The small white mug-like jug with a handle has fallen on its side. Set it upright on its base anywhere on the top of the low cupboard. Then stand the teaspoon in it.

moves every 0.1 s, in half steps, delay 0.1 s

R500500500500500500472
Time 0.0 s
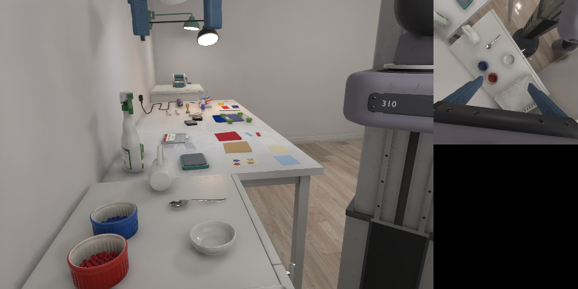C516 R484489356500600500579500439128e559406364

R497506508500498500500
R493514519501496497500
R488528536502494495500
R479542556504488494500
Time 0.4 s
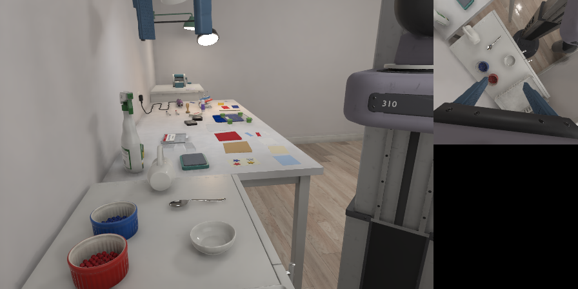C516 R484492359502600501580499441100e558407364

R475552571506484493500
R474558578506484493500
R472560579504482494500
R472560579502480495500
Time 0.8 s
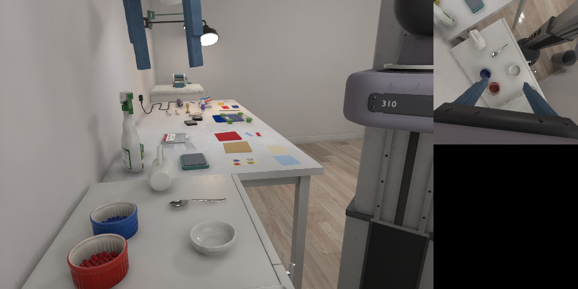C516 R479504375507600504587495450100e548410367

R473560581502480495500
R473560581503480497500
R472560579504478498500
R471558580504478498500
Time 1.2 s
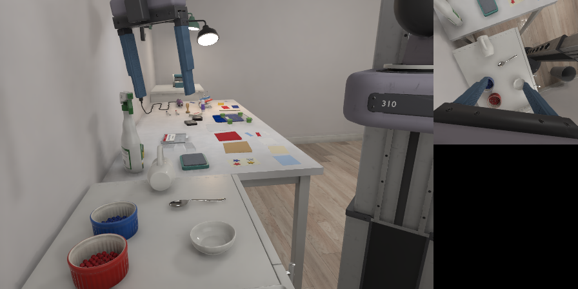C516 R473517393511599506593492465100e537418374

R471558580504478498500
R471560580503476501500
R471560580503476501500
R469560580504476500500
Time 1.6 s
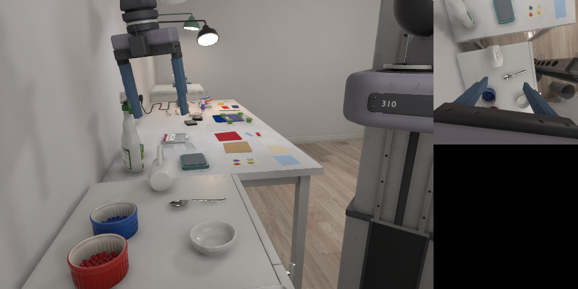C516 R467530411511599509598491482100e527428382

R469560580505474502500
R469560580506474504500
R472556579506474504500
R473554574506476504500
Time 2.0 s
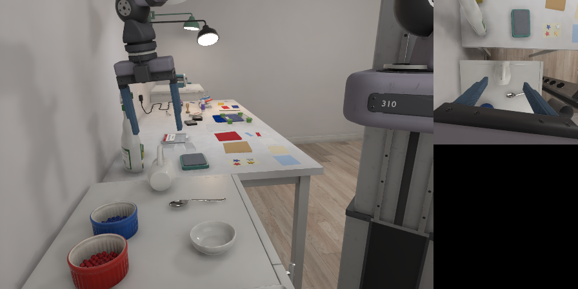C516 R461544429508599514600491501100e520441390

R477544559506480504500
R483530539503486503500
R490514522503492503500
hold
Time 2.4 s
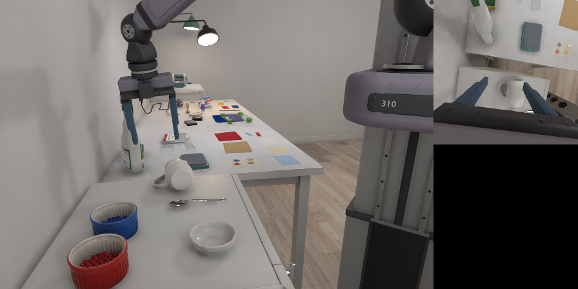C516 R457553440505598517599493514100e517452396

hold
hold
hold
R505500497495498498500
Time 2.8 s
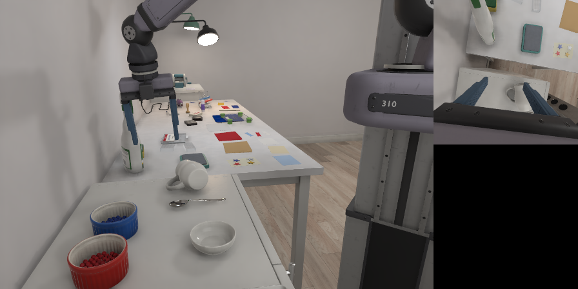C516 R457553441504598518599493515100e517452397

R514500498490496498500
R529502496482492495500
R539500493473488495500
R542498491469484495500
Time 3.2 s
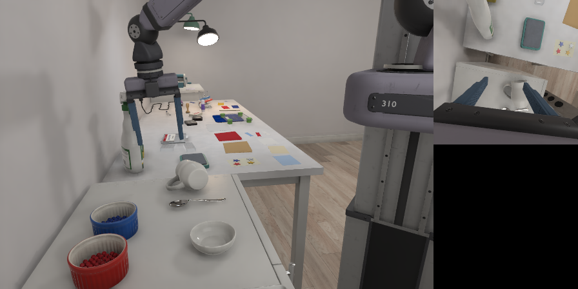C516 R461553439506599508598492521100e518452399

R544498491466484494500
R545498488466484494500
R545498488468486493500
R544496491469486495500
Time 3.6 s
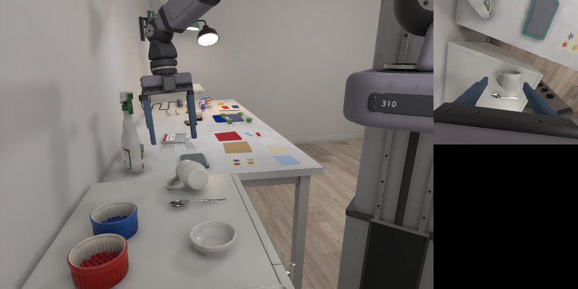C516 R471552437510598485594496534100e522454406

R542496491471486494500
R532496494478490495500
R520500495486494498500
R510500498
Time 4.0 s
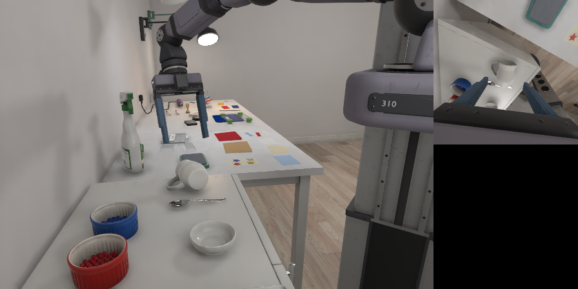C516 R479551435515593467591500542100e524461412

hold
R500500500499500498500
hold
hold
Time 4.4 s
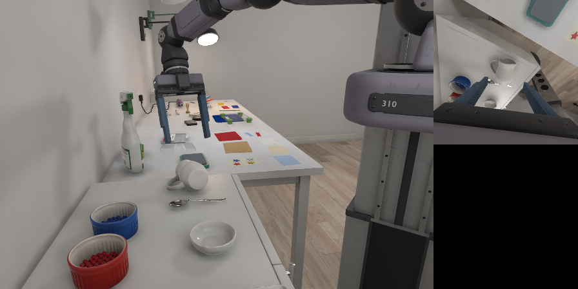C516 R480551435516592465590500543100e524462413

R499512498
R500528496
R500550491
R500568487500502500500
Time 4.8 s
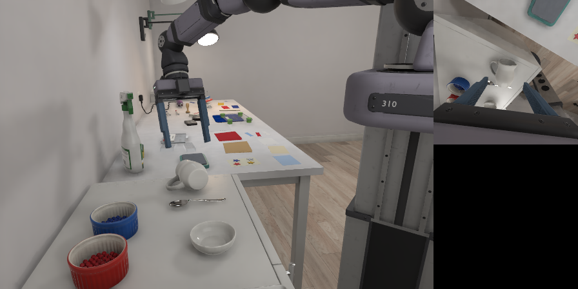C516 R480556435516592466590500543100e524464413

R504574480
R508568479
R509558481500500500500
R509546485
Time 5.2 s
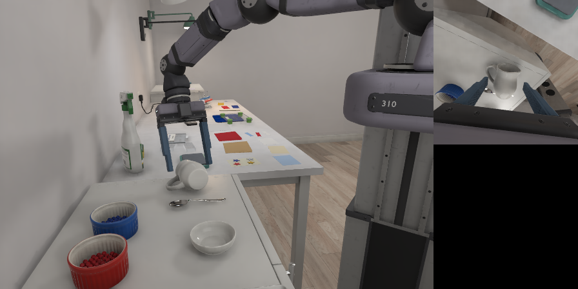C516 R481571430516592465591500542100e522469413

R505528491
R502516495
hold
R499502498
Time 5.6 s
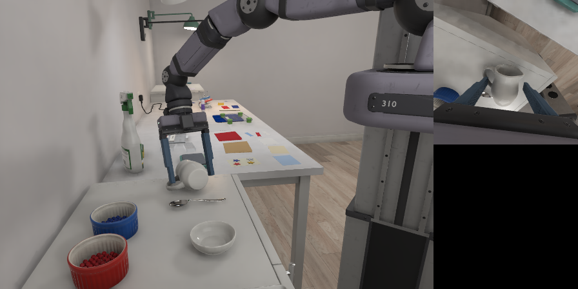C516 R482577428516592465591500542100e522472412

hold
hold
R500498500500500500460
R500500500500500500460
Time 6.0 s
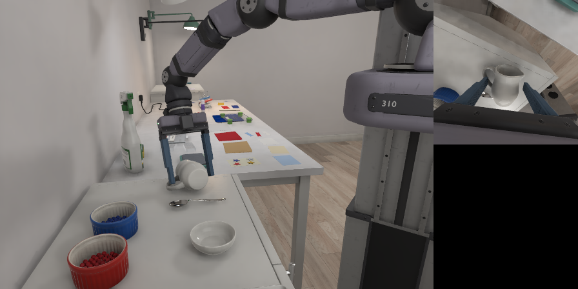C516 R482577428516592465591500542100e522472412

R500500500500500500460
R500500500500500500460
R500498500500500500490
R502490499500500500490
R505478497500500500490
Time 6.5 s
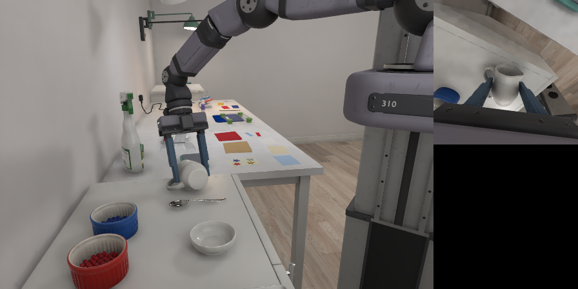C516 R482577428516592465591500542074e522471412

R506462495
R508450494
R508456494
R507472497
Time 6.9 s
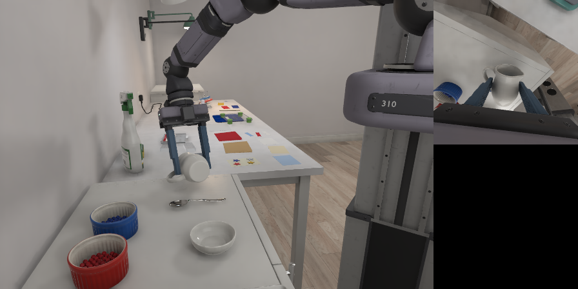C516 R483570427516593466591500542074e523463411

R504486498
hold
hold
hold
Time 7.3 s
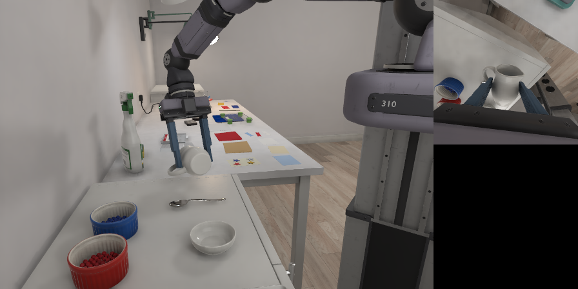C516 R484566427516592465591500542074e523459411

R498498501504502500500
R496496502512504501500
R497492503521504502500
R495490504528506503500
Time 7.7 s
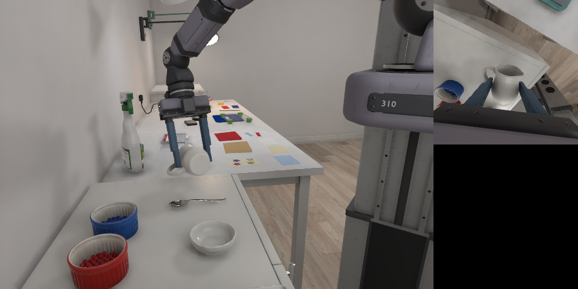C516 R484566427515594471591498540074e523457410

R494488505531508505500
R494488505534508506500
R494488505536510506500
R494488507535510504500
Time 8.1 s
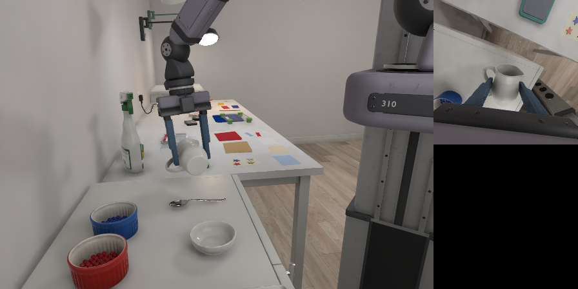C516 R482564428510599495594492533074e524444402

R493490508535508504500
R493490508533508505500
R494490505533510505500
R495492504533510505500
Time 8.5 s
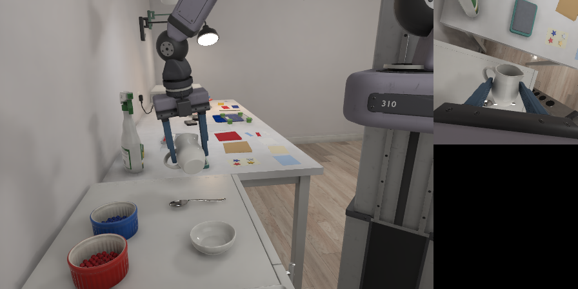C516 R481561430508598520596487524074e524437394

R493492503531508505500
R494494505531508505500
R495494504533510505500
R495496504533510505500
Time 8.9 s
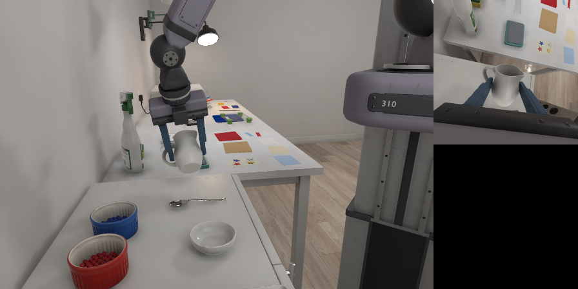C516 R479560431506590543598486515074e522436386

R494496505534508506500
R494498505536508506500
R493498503536510506500
R493498503536510506500
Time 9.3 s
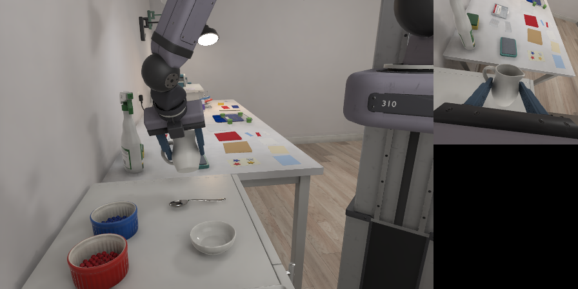C516 R478560432507576564599487505074e516441379

R495500503536508506500
R495500503535508508500
R494502501535508508500
R496504500536510506500
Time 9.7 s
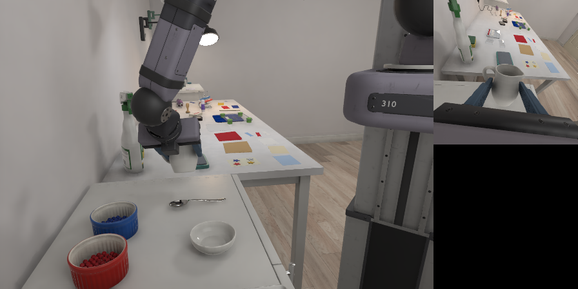C516 R477560433509557582600492495074e510452372

R496504500535510504500
R496506500533508505500
R497512499528506504500
R499520498524504504500
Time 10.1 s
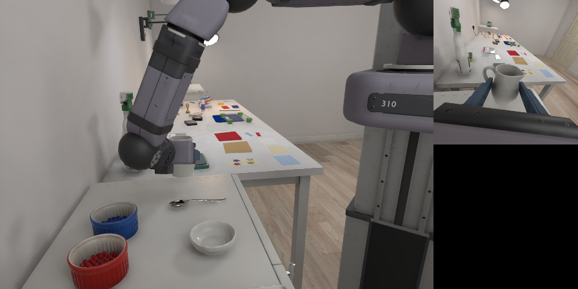C516 R476562433514534593599497486074e506470367

R499528498514502502500
R500532500
R500528500501500502500
R500522500
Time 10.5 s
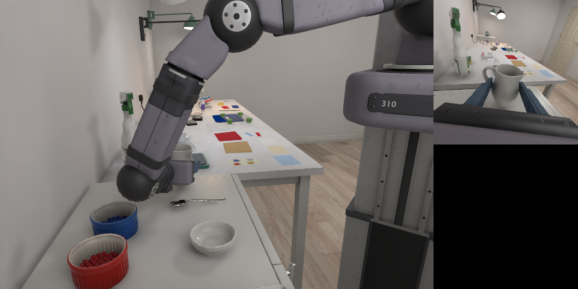C516 R475568433515526595599499484074e506484365

R500514500500500500500
R500508500
hold
hold
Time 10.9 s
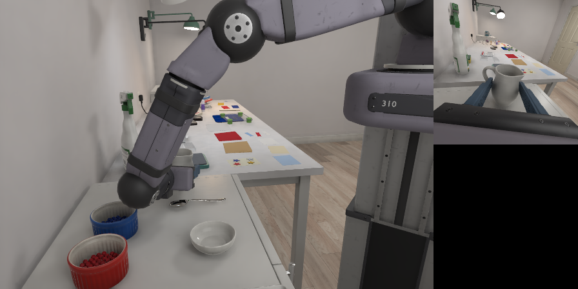C516 R475570433515526595599500484074e506488365

R500504500500500500526
hold
hold
hold
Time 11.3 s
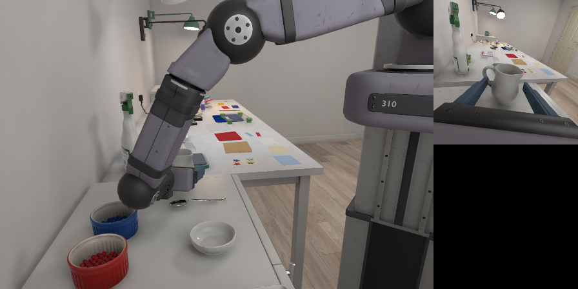C516 R475571433515526595599500484100e506488365

R499496494
R498488481
R495476460
R493464437
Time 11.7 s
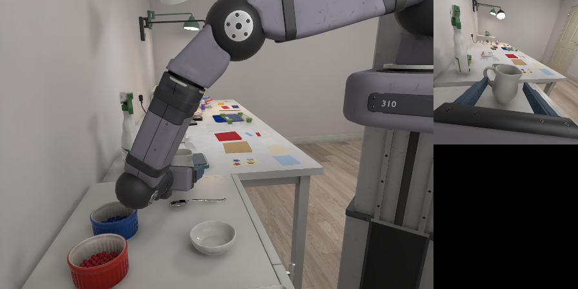C516 R475569430515526595599500484100e506487364

R492452431498502501500
R498446439492506502500
R510442460484510503500
R521440484477514506500
